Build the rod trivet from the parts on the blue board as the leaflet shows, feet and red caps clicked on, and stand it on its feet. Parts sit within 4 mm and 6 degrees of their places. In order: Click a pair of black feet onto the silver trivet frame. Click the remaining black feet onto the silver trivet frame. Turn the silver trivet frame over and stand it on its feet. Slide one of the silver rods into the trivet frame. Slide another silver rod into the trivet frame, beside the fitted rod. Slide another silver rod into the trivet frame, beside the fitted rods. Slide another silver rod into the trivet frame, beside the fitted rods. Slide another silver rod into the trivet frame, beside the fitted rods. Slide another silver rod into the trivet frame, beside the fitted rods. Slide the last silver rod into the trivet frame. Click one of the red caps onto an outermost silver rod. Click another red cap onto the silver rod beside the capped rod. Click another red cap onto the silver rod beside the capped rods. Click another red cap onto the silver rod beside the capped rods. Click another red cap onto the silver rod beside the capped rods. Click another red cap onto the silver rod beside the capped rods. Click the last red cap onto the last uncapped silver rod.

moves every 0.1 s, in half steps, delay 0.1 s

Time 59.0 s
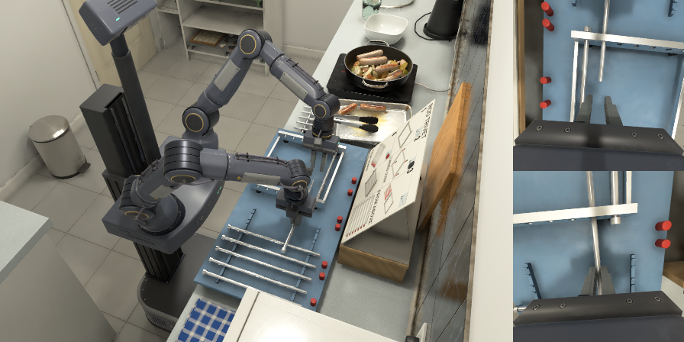C547 R521771451503600506592500462009e450681431 L540763497492598481408500538022e490678558

R523500563 L498534501
R516498546 L500532500500502500500
R507498521500502500500 L499518498
R501498506
hold
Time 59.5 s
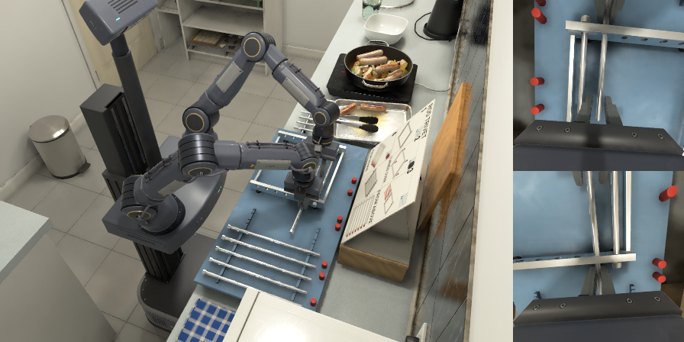C547 R526771464503600506592500461009e455683437 L540770497492598481408500539022e493680557

L497498499500500500478
hold
hold
hold
hold
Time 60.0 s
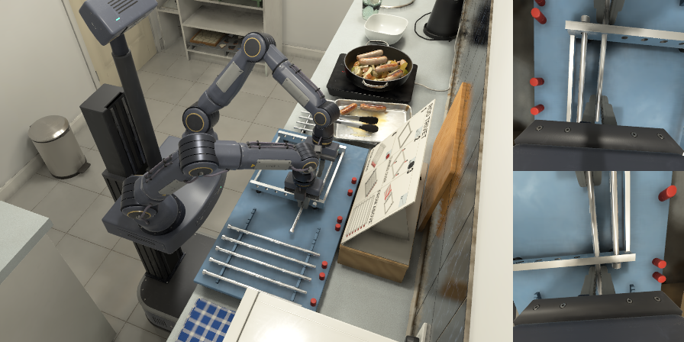C547 R526771463503600506592500461009e455683437 L540770497491598481408500539009e493680557

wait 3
R496500500500500500515
hold
hold
R497498499500498500500
hold
hold
R496484497500502500500 L504498516
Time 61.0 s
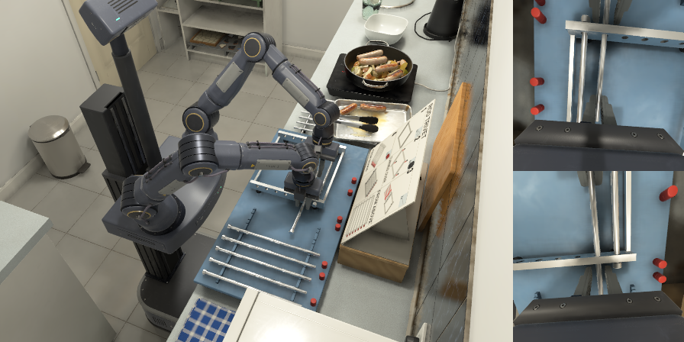C547 R526771463503600506592500461024e455683437 L540770497492598481408500539009e493680557

R492456490500504500500 L515498544
R483450486500514500500 L526498572
R472470481500528500500 L534498588
R463494479500538500500 L533500585
R465502478500540500500 L525500566
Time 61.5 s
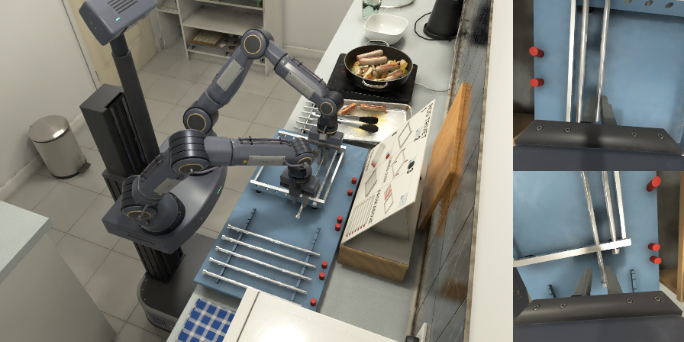C547 R520764459504600506582500442024e448678435 L548771516491598481408500539009e492681564

R464502476500540500500 L515498544
R462500477500540500500 L507498521
R462500477500540500500
R462502477500542500500
R465502478500540500500
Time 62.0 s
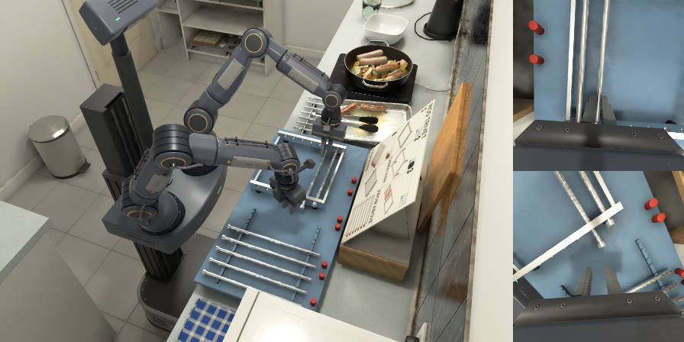C547 R512764454506600504558500419024e439672435 L550771520491598481408500539009e492682567

R465502478500540500500
R465500478500538500500
R462500477500540500500
R462502477500540500500
R462502477500540500500
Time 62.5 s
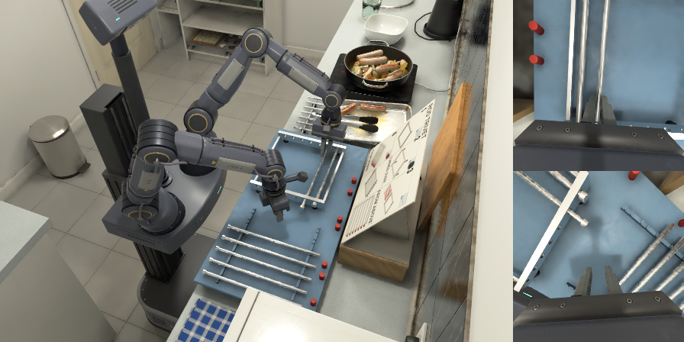C547 R503765448507600502525500403024e431668435 L550771520491598481408500539009e492682567

R463502479500540500500
R465500478500540500500
R465502478500540500500
R463502479500540500500
R462502477500540500500
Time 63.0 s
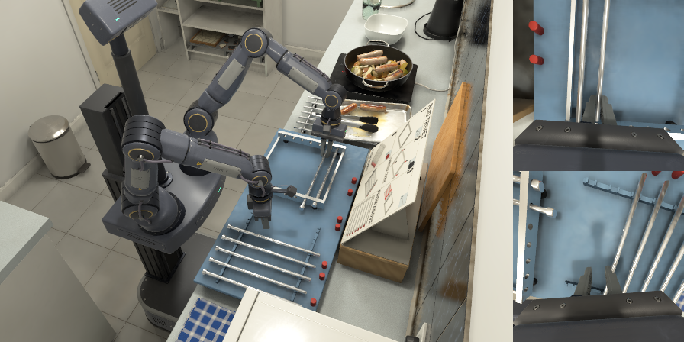C547 R493766442507600499484500401024e423666435 L550771520491598481408500539009e492682566

R462500477500538500500
R469500481500534500500
R476500486500526500500
R486500492500514500500
R491500496500506500500
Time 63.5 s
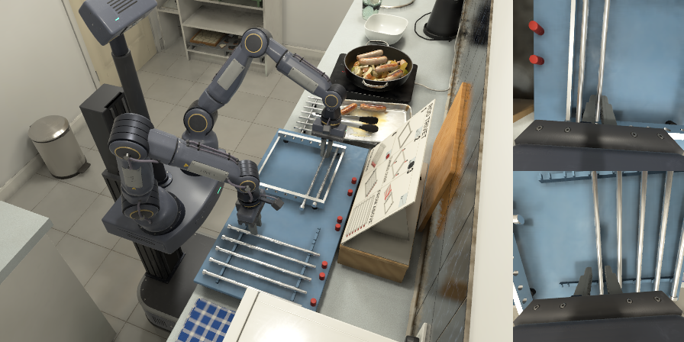C547 R487766438507600498462500407024e418664434 L550771520491598481408500539009e492682566

hold
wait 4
R500498500
hold
hold
hold
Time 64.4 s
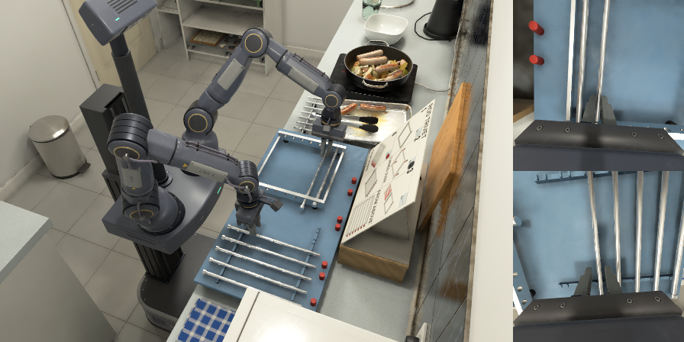C547 R487766438507600497462500408024e418664434 L550771520491598481408500539009e492682566

R517518493 L500498504
R534536486 L502498508
R529542486 L504498511
R512534493500498500476 L502498512
R499520498 L501496511
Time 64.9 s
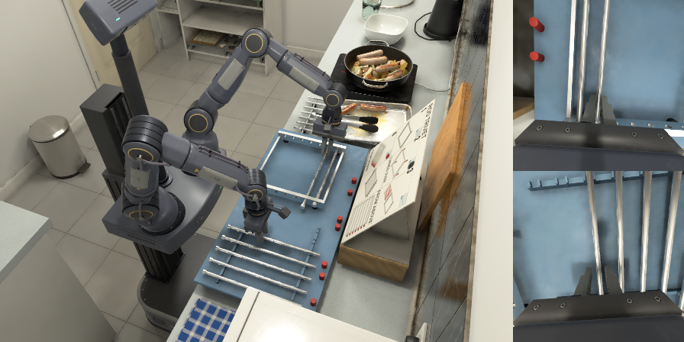C547 R493774435507600498462500408024e427667434 L551771522491598481408500539009e492682567

L501498511
R498500501
L499498503
hold
hold
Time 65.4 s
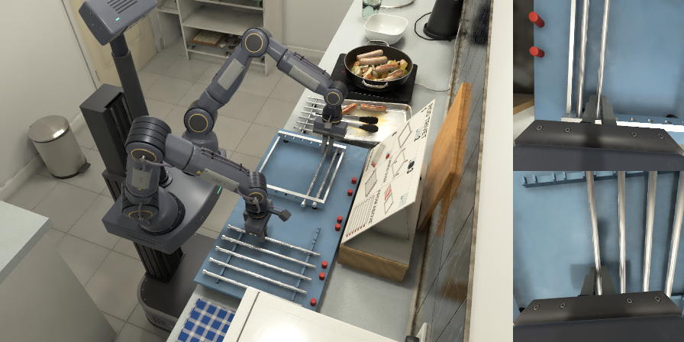C547 R493775436507600497462500407009e428667435 L551770523491598481408500539009e492682568

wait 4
L496498497
hold
hold
hold
R497468499 L502498512
R499442498500496500500 L507498521499500498513
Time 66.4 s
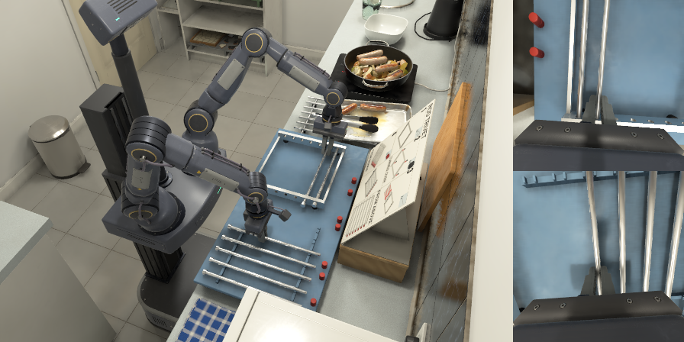C547 R493775436506600497462500407009e426667434 L551770523491598481408500539009e492682568

R500446496500484500500 L506498519
R502468492500470500500
R505486488500462500500
R505496488500460500500
R503500489500460500500
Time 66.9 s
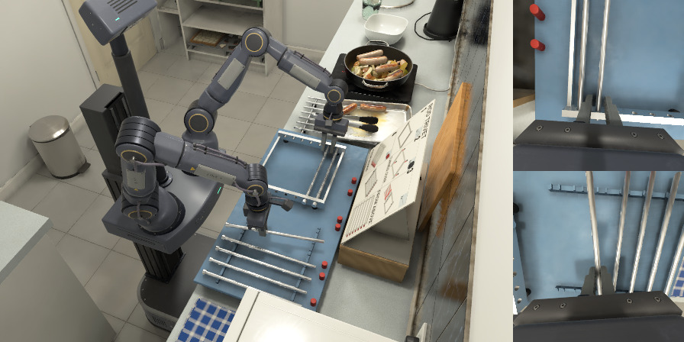C547 R494765434507600499484500401009e423666432 L552770526492598480408500539022e492682569

R503500489500462500500 L496494500
R503500489499462498500 L496474500
R504502491499462498500 L493456495
R503500489500462500500 L477458470
R503500489500462500500 L457470446
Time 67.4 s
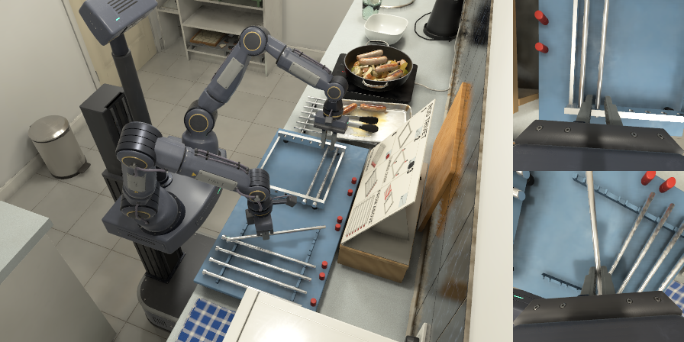C547 R495766431507600501520500402009e424668429 L551765525492598480408501539022e489679568

R503500489500462500500 L443486429
R503500489500462500500 L440496423
R505500488500462500500 L440502423
R503502489500462500500 L444500430
R503500489499460498500 L454500445
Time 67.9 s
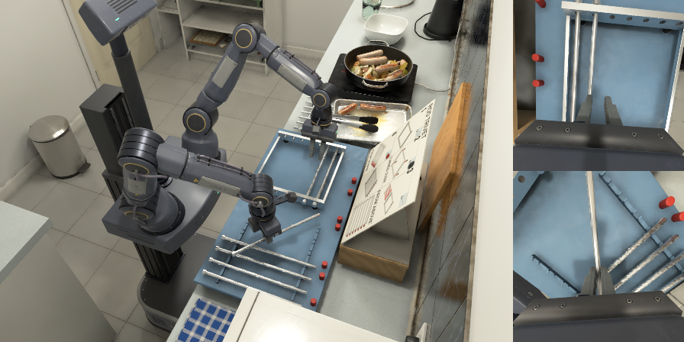C547 R497766428506600504552500415009e425669425 L537763506492598481408500539022e485675563

R503500489499462498500 L469500464
R503500489500462500500 L484500484
R504500491500460500500
R504500491500460500500 L498498501
R504500491500462500500
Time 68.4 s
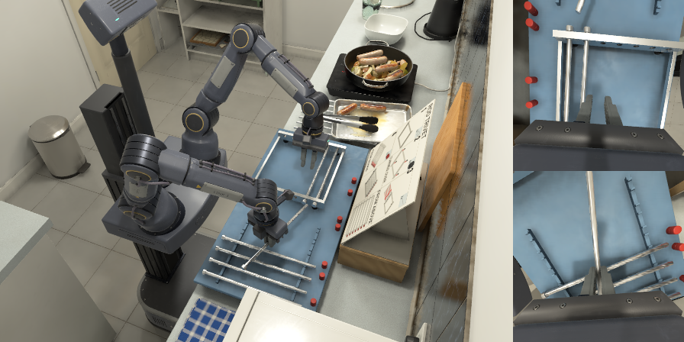C547 R498767425504600505579500439009e427671422 L532763500492598481408500539022e485675562

R506504494502464499500
R505508502502470499500
R509516516500482500500
R509520525
R506514519499498498500
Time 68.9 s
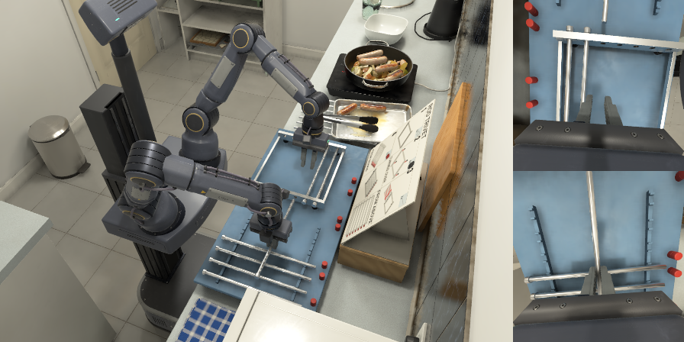C547 R501769426503600507592500461009e431673421 L532763500492598481408500539022e485675562

R500504509
hold
hold
R503498505
R505498509
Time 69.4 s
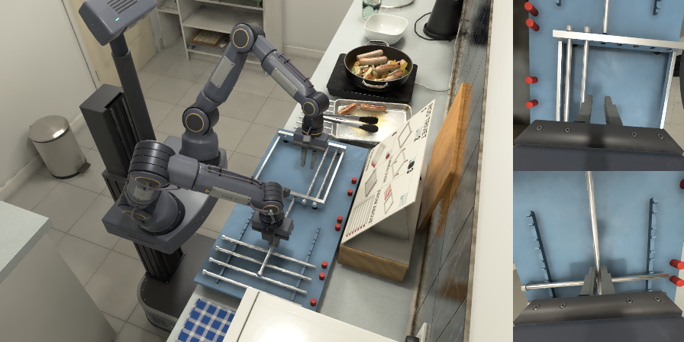C547 R501771428503600506592500461009e431674421 L532763500492598481408500539022e485675562

R505498513
R502498512
R502498512
R503498510
R501498506
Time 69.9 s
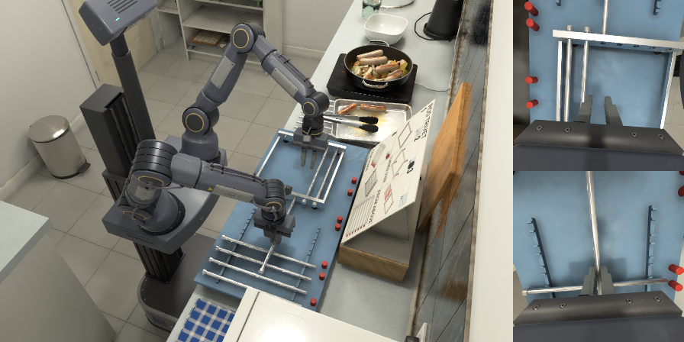C547 R503771431503600506592500461009e433674422 L532763500492598481408500539022e485675562

hold
hold
R498498501
R500498504
R509498525
R518498549
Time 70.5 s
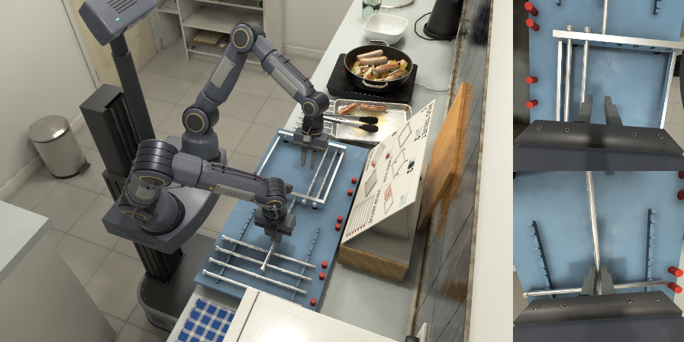C547 R503771432503600507592500461009e434674423 L532763500492598481408500539022e485675562

R526498568
R530498575500500500500
R531500581
R532498580 L497500499
R531498579 L497514499
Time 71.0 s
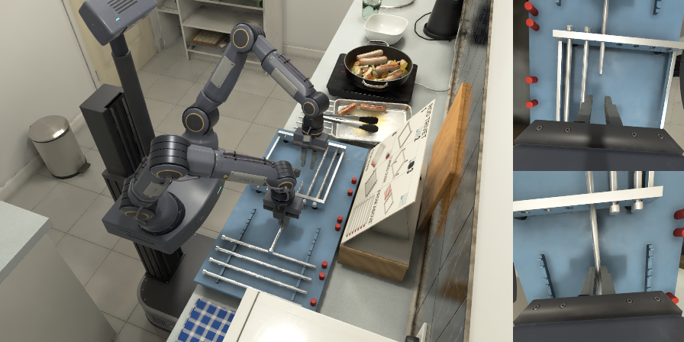C547 R511771451503600506592500461009e443676431 L532763500492598481408500539022e485675562

R530498577 L498528501
R524498564 L498534501
R516498546 L498532501
R508498523 L497520499
hold
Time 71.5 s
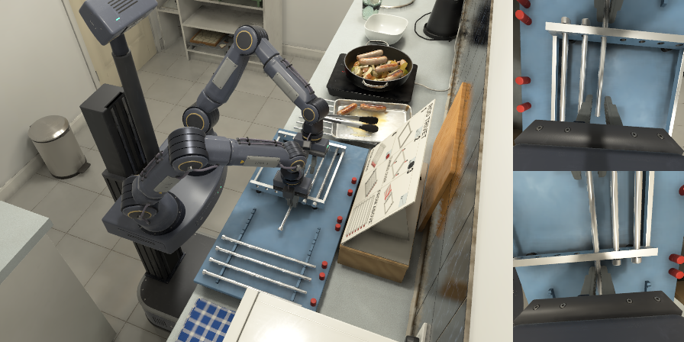C547 R518771467503600506592500461009e450678438 L532770500492598481408500539022e488677561

hold
L497498499500500500478
hold
hold
hold
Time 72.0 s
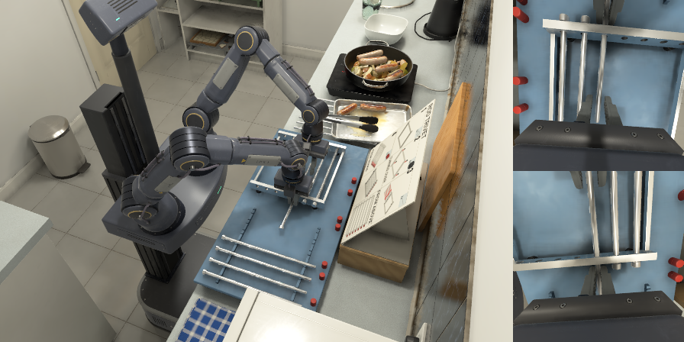C547 R518771467503600506592500461009e450678438 L532770500492598481408500539009e488677561

hold
hold
hold
hold
R497498499500500500515
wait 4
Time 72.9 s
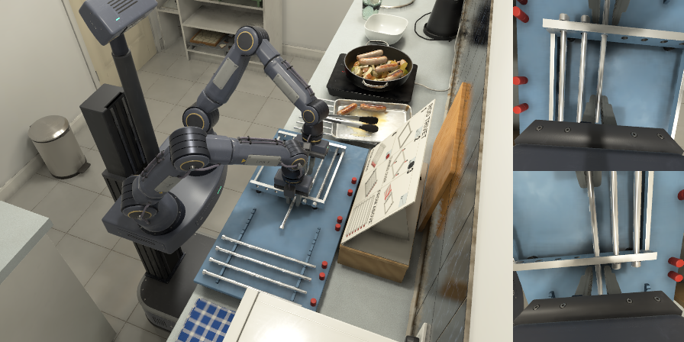C547 R518771467503600506592500461024e450678438 L532770500492598481408500539009e488677561

hold
R496484497 L504498516
R492458490500504500500 L517498543
R483450482500514500500 L527498570
R474470473500528500500 L534498587
R468494467500536500500 L531498581
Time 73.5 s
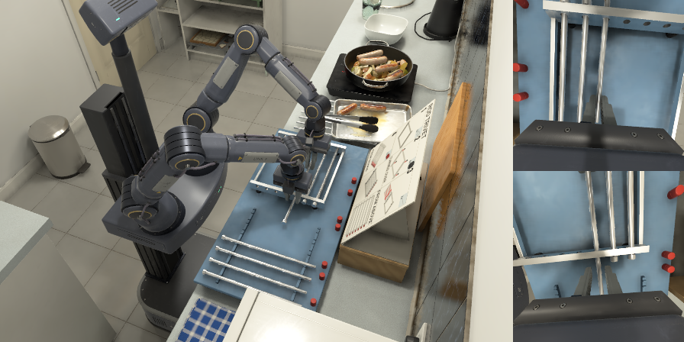C547 R516763464503600506589500455024e444675436 L536770510492598480408500539009e486677566

R467502465500540500500 L525500566
R467502465500540500500 L516498542
R466502466500542500500 L506498519
R467502465500540500500
R467502465500540500500 L497498499
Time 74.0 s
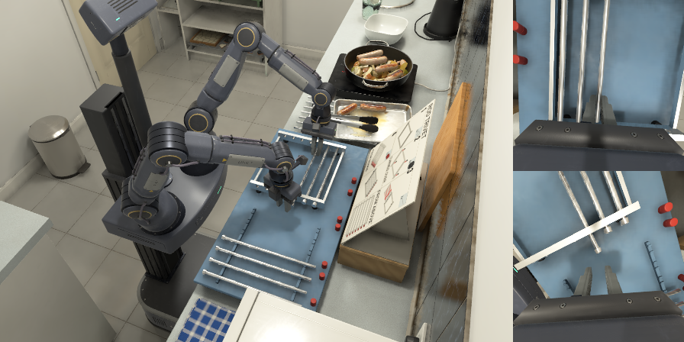C547 R508764456506600505567500425024e436671435 L542771523492598481408500539009e486678569

R467500465500540500500
R466500466500540500500
R466502466500540500500
R467502468501540502500
R467500465500540500500
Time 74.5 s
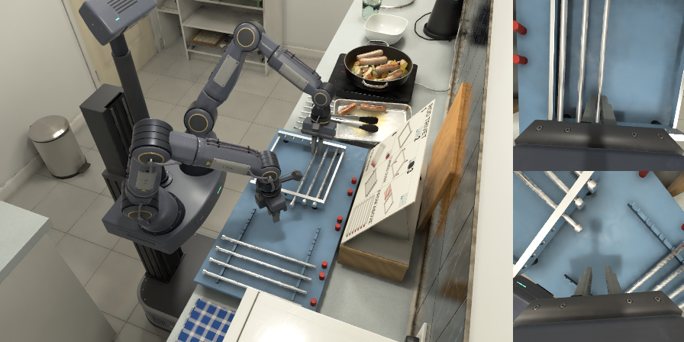C547 R500765447507600503535500406024e428667433 L541771523492598481408500539009e486678569

R467500465500540500500
R467502465500540500500
R467502465500540500500
R466502466498540501500
R466500466498540501500
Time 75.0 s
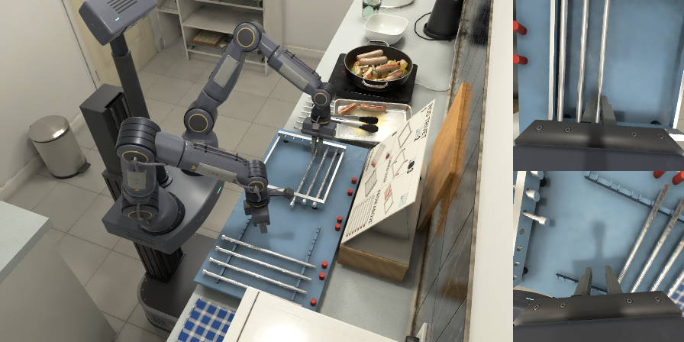C547 R492765438508600500500500400024e420665432 L542771522492598481408500539009e486678569

R466502466500540500500
R466502466500540500500
R472502470500534500500
R480500479500526500500
R486500487500516500500
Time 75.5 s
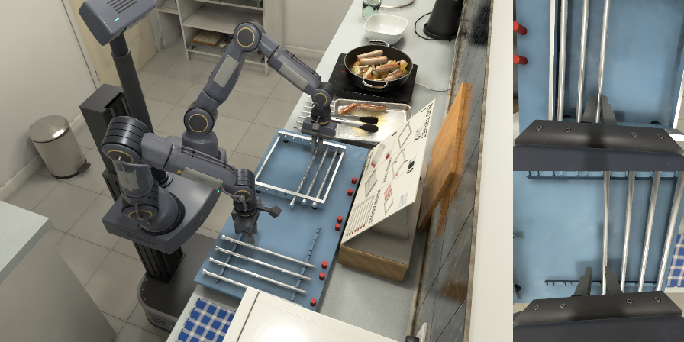C547 R484766429507600498466500406024e414664432 L541771522492598481408500539009e486678569

hold
hold
hold
R518516490 L500498504
R533534482e558510507 L503498510
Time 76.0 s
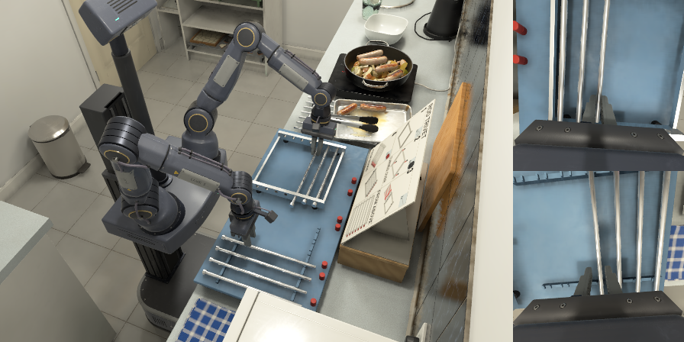C547 R485767428507600497462500408024e416665432 L541770523492598481408500539009e486678569

R528542485 L504498511
R511536494500498500476 L501498511
R499520498 L501498511
R497506499 L501498511
hold
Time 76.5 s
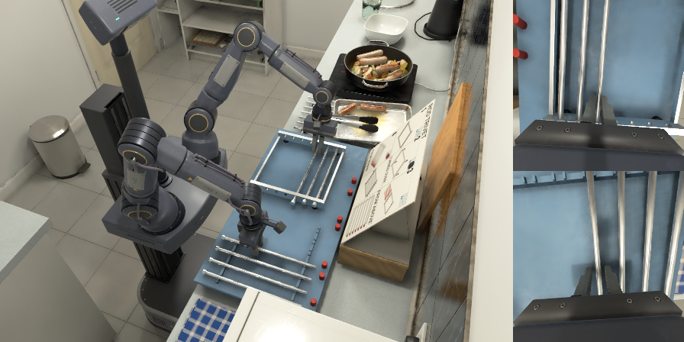C547 R489775426506600498463500407018e424666432 L543771526492598481408500539009e486678570

hold
hold
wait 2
R498468501 L502498512
R498442501500496500500 L507498521500500500513
R500444500499484498500 L506498519
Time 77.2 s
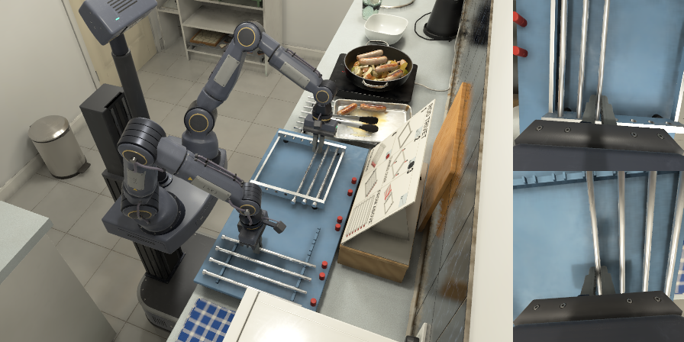C547 R489771426506600498463500407009e421665432 L544771527492598481408500539009e486678571

R500468500500470500500
R503488501500464500500
R503496501500462500500
R501500502500460500500
R498500501500460500500 L498494501
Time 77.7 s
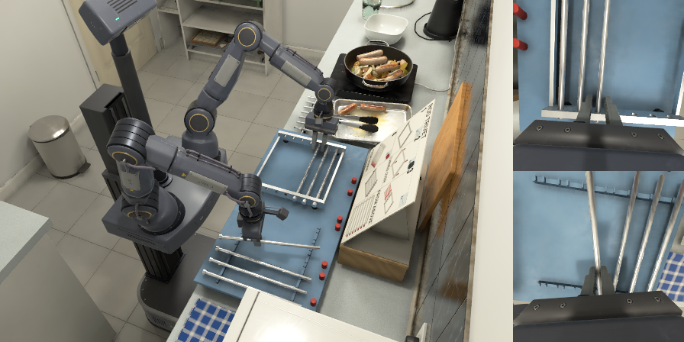C547 R490765426507600499491500400009e419665430 L544771529492598481408500539022e486678571

R500500500500462500500 L497476499
R500500500500462500500 L493456495
R501500502500460500500 L476454472
R501500502499460498500 L455470447
R500500500499460498500 L443486429
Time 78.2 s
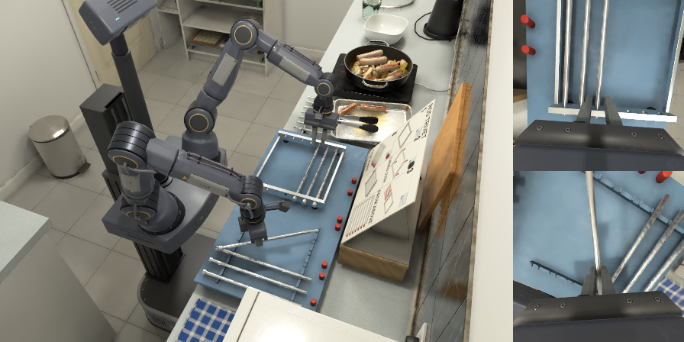C547 R490766426506600502527500404009e419666428 L541763525492598480408500539022e481675570

R500500500500462500500 L441496425
R501500502500462500500 L440500423
R501500502500462500500 L443502429
R500500500500462500500 L455500447
R500500500502460499500 L468500463500500500500
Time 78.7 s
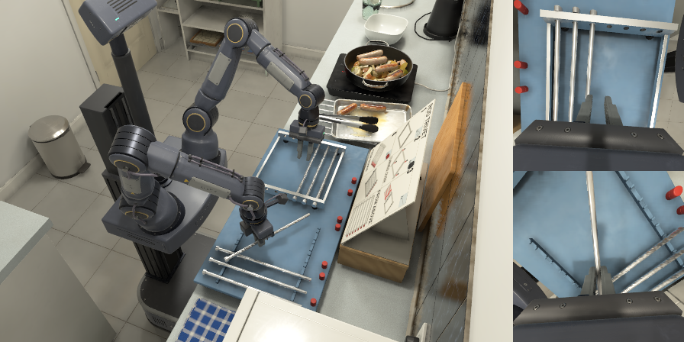C547 R491766426505600504558500419009e420667426 L527763506492598481408500539022e479672566

R501500502502460499500 L483500482
R501500502500462500500
R501500502500462500500 L498498501
R499502503500462500500
R501504506500464500500
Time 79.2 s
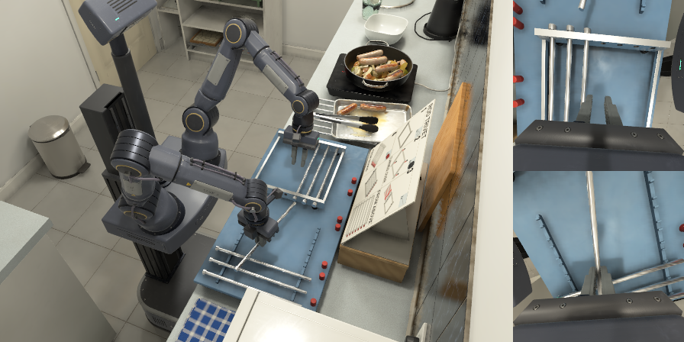C547 R491767426504600506583500444009e421669424 L524763503492598481408500539022e479672565

R504508511500468500500
R509514520499482498500
R510520526499494498500
R504514520500498500500
hold
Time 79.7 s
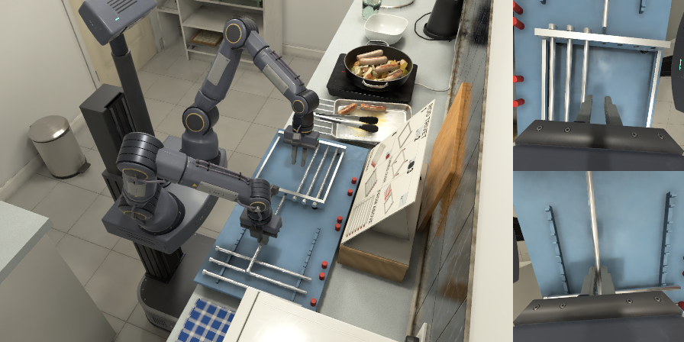C547 R493770431503600506592500461009e426670424 L524763503492598481408500539022e479672565

R498498501
hold
hold
R500498504
R503498510
R505500513
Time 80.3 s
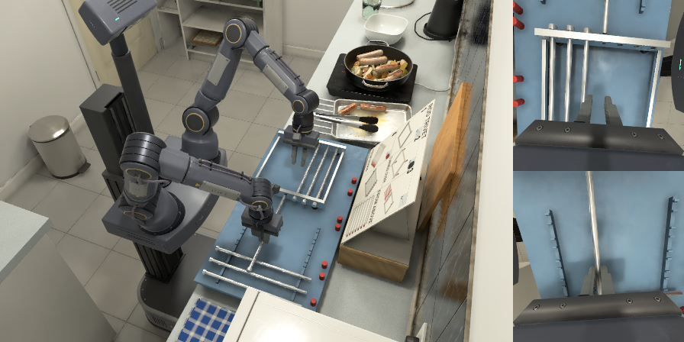C547 R494771432503600506592500461009e426670424 L524763503492598481408500539022e479672565

R504500511
R502498512
R502496512
hold
hold
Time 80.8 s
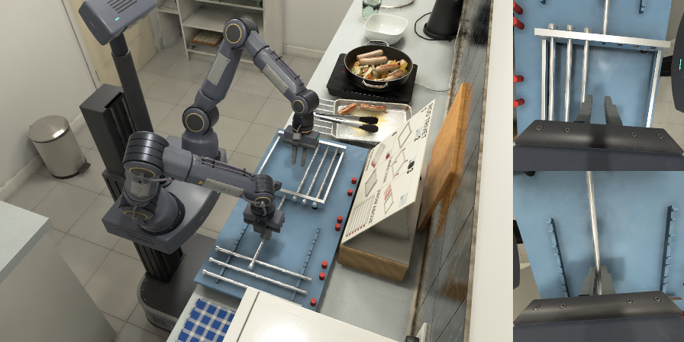C547 R495771435503600506592500461009e428670425 L524763503492598481408500539022e479672565

hold
R509500525
R518498549
R527498570
R530498577
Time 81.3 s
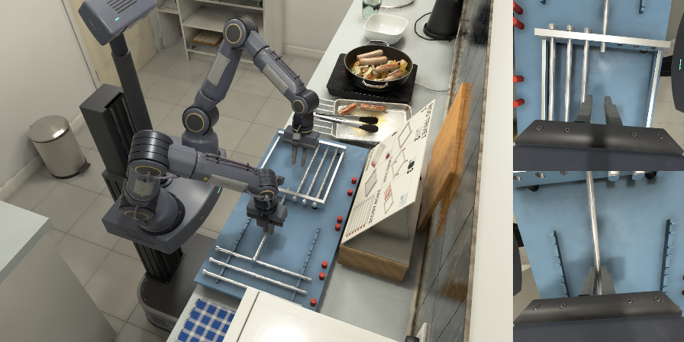C547 R499771443503600506592500461009e432671428 L524763503492598481408500539022e479672565

R533500582
R532498580 L498502501
R530498579 L498514501
R528498576 L498526501
R525498562 L497532499
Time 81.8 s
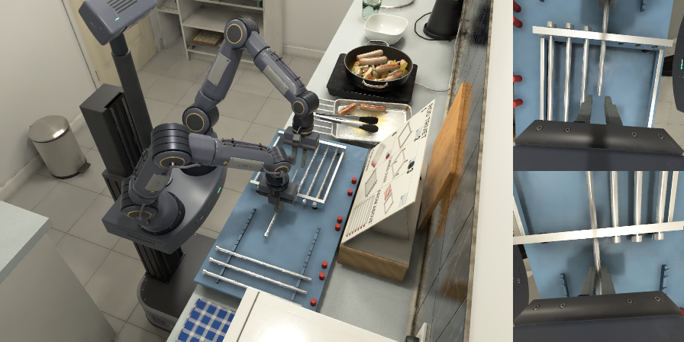C547 R508771464502600506592500461009e442673437 L524766503492598481408500539022e480673565

R518498545 L496532500
R508498523 L496520500
hold
hold
R497498499 L497498499500500500478
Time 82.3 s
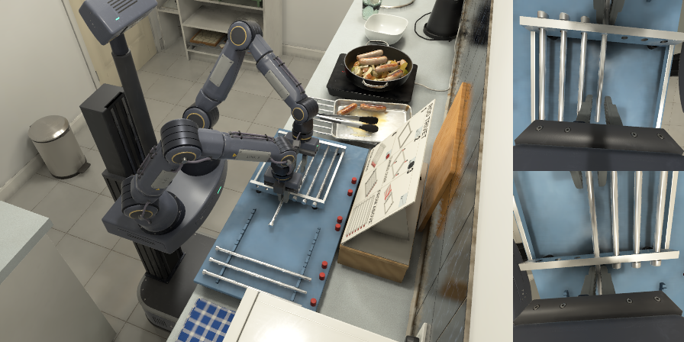C547 R510771470503600506592500461009e445674440 L524770503492598481408500539022e482674564

hold
hold
hold
hold
hold
hold
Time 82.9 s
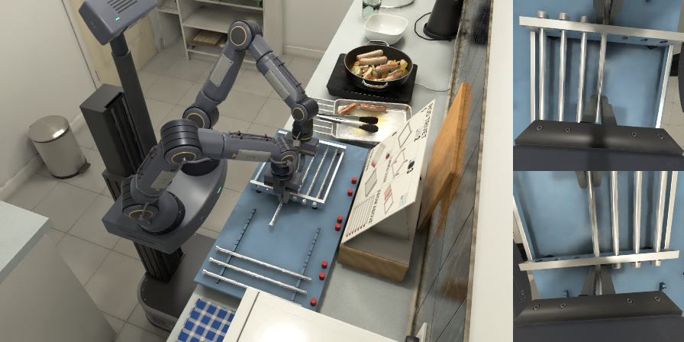C547 R510771470503600506592500461009e445674440 L524770503492598481408500539009e482674564

hold
R497500499500500500515
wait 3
R498498501
hold
R495484496 L504498516
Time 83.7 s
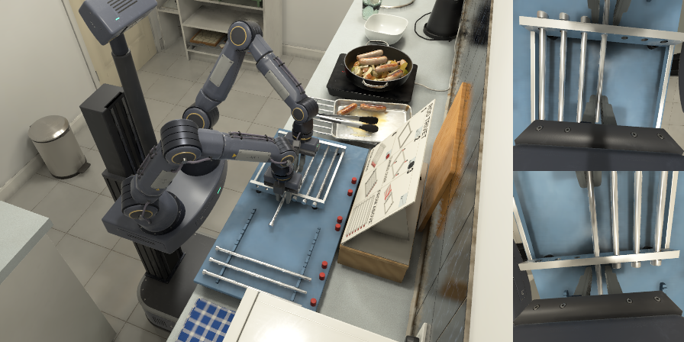C547 R510771470503600506592500461024e445674440 L524770503492598481408500539009e482674564

R492456489500504500500 L517498543
R485450476500514500500 L527498570
R478472464500528500500 L533498585
R472494456500536500500 L532500583
R471502455500540500500 L526500568
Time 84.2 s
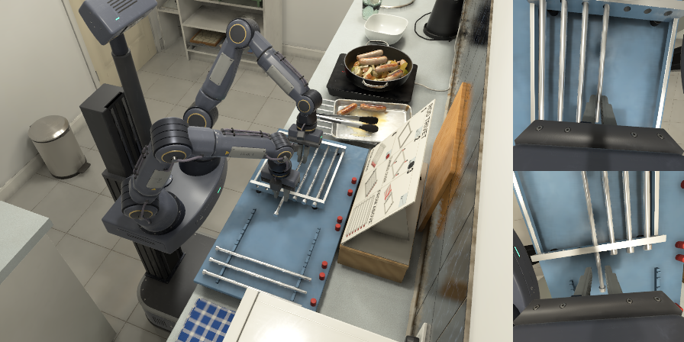C547 R507763465503600506586500449024e437670437 L531770518492598481408500539009e480674570

R471502455500540500500 L516498542
R470502453500540500500 L505498518
R470500453500540500500
R471500455500540500500 L497498499
R470502453500540500500
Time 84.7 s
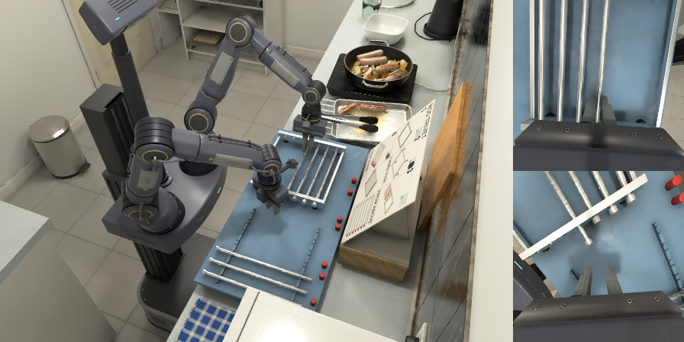C547 R500764453505600504562500421024e429667435 L534771526492598481408500539009e480674572

R470502453500542500500e472492499
R472502454500540500500
R471502455500540500500
R470502453498540501500
R471500455498540501500
